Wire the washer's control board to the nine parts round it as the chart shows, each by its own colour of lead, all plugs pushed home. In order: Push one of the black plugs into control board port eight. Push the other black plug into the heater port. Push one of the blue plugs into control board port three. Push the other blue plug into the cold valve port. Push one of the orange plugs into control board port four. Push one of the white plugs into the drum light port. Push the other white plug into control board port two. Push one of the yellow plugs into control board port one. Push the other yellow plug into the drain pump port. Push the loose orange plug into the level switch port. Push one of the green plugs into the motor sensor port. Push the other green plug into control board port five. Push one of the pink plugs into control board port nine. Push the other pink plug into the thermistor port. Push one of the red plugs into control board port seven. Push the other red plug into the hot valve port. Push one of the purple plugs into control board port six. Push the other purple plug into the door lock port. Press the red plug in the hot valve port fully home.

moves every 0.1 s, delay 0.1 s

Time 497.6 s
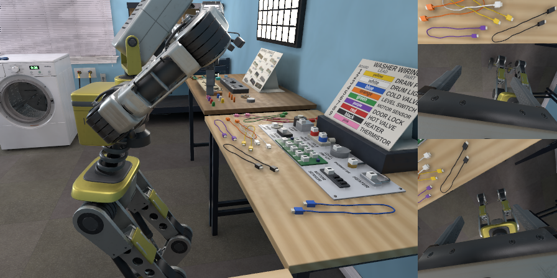C523 R501554471500600500496500400110e498512400 L500564543500600500496500400110e446523589

hold
R500498500 L500498500
R500492500e500492500 L500492500e500492500
R500484500e500483500 L500484500e500483500
R500478500e500478500 L500477500e500478500
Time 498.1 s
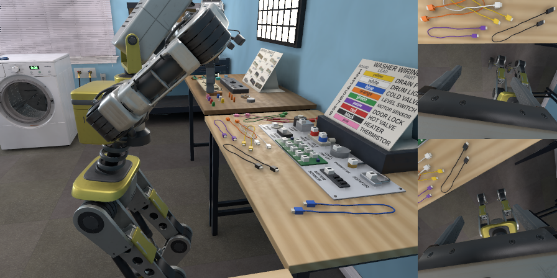C523 R502551471500600500496500400110e498511400 L500562543500600500496500400110e446521589

R500474500e499477501 L500474500e500476499
R500475500e499478501 L500475500e500477499
R499478500e500479501 L500478500e500479499
R500480500e500480500 L500481500e500480500
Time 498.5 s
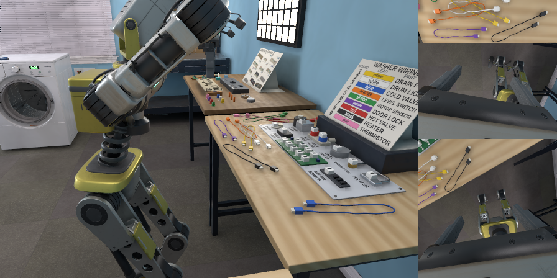C523 R501540470500600500496500400110e497501400 L500551543501600500496500400110e446511589

R500480500e500480500 L500480500e500480500
R500481500e500480500 L500481500e500480500
R500482500e501481500 L500482500e500481501
R500486500e502482499 L500486500e501483502
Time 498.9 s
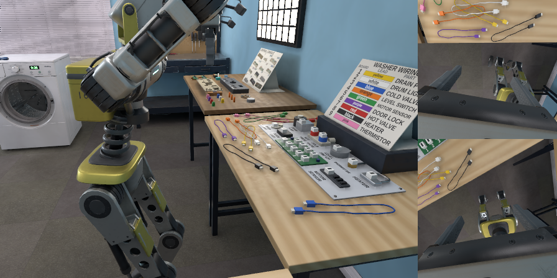C523 R501532471500600500496500400110e497492400 L500542543500600500496500400110e446502589

R500493500e501489499 L500493500e501490502
hold
hold
hold
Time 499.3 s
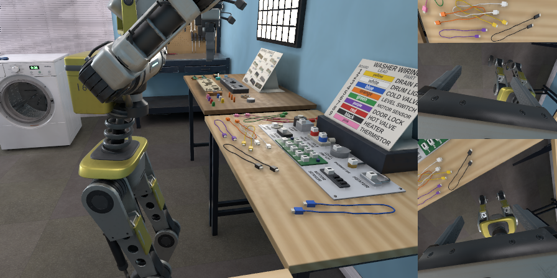C523 R501529470500600500496500400110e498487400 L500540543500600500496500400110e446498589

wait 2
L500500499
L501500496497498500500
L502501491494496500500
L503501486490494499500e499503502
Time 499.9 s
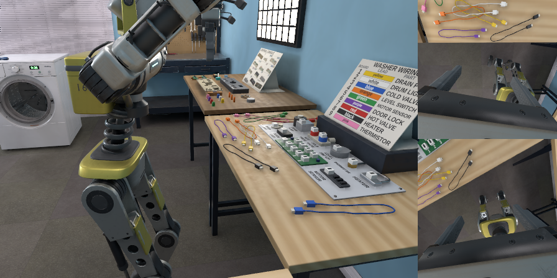C523 R501529470500600500496500400110e498487400 L501539542500600498497498400110e446498589

L504501481487492500500e498504503
L504499476483489500500e499507503
L506497472480486501500e499509504
L508493468476483503500e499509505
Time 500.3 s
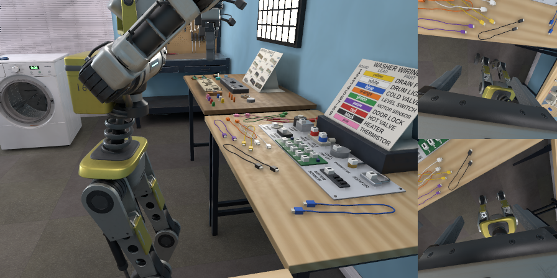C523 R501529470500600500496500400110e498487400 L502540534502598479510479403110e446500590

L510488465473481504500e500511505
L512482464470479507500e500513506
L515475465467477510500e500514506
L519468468464474513500e500515506
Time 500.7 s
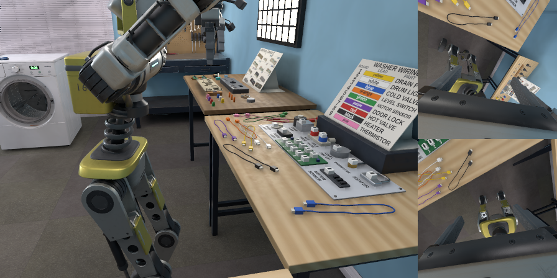C523 R501529471500600500496500400110e498487400 L506535519507582444538446425110e446504592

L523462473462473517500e500516506
L528457480460472520500e501517506
L533455489458472524500e502518506
L538455500455473528500e503519506
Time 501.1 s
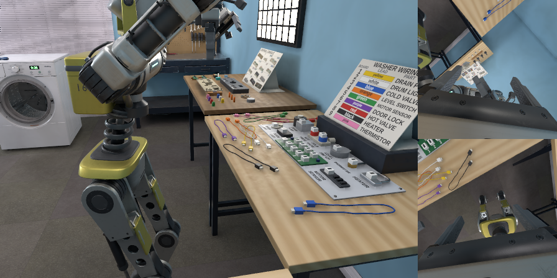C523 R501529470500600500496500400110e498487400 L517519508522544413573433485110e446510595

L543458512454474532500
L546464523453475534500
L548472533451476536500
L549480541449478538500
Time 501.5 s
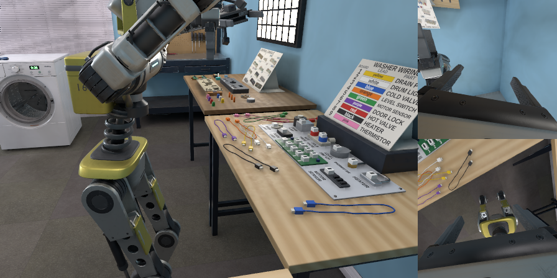C523 R501529471500600500496500400110e498487400 L535501512549497413586487549110e448517597

L547487548447481538500
L544497551446483538500
L540510550446484538500
L534524546447485537500
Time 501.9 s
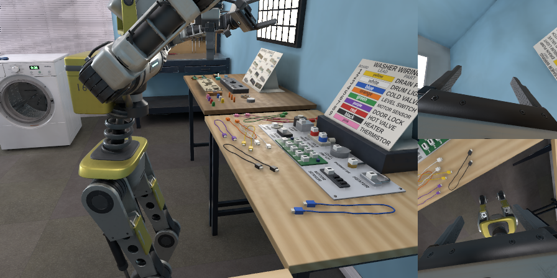C523 R501529471500600500496500400110e498487400 L555495532580476445552572545110e451526598

L528535540449486536500
L521543532452487536500
L514550524455488535500
L507552516459488533500
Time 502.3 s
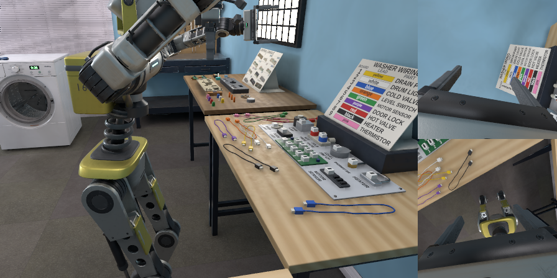C523 R501529471500600500496500400110e498487400 L567509550597497476498598478110e455533598

L501553508463488532500
L495550501467489531500
L490546496472490529500
L487540493476491526500
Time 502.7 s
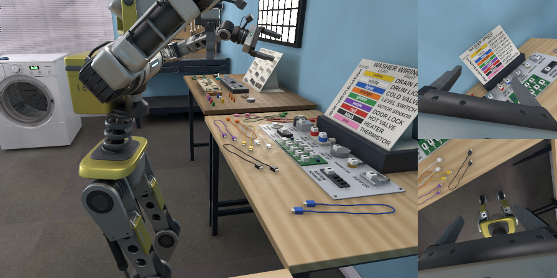C523 R501529471500600500496500400110e498487400 L568532554593533484466559426110e459539597

L486535492480492524500
L486530491484493521500
L486524492487494518500
L487518493490495515500
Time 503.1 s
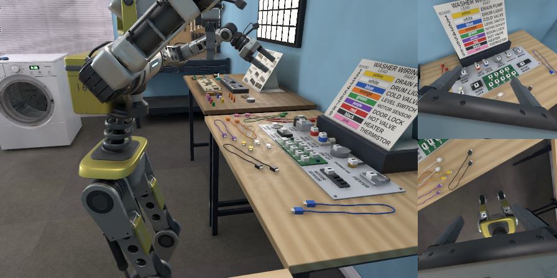C523 R501529471500600500496500400110e498487400 L562548550578559480463519409110e463543596

L490513494493497511500
L494508495495498507500
L497504498
hold
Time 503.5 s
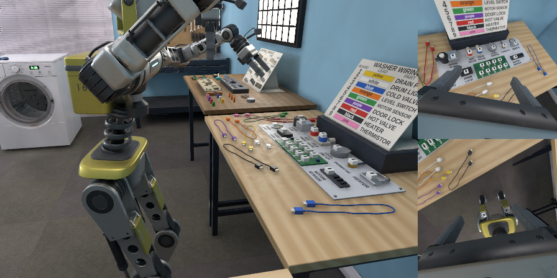C523 R501529471500600500496500400110e498487400 L558554548568569476466501406110e464545596

hold
L500500500
L500500500500500501500
hold
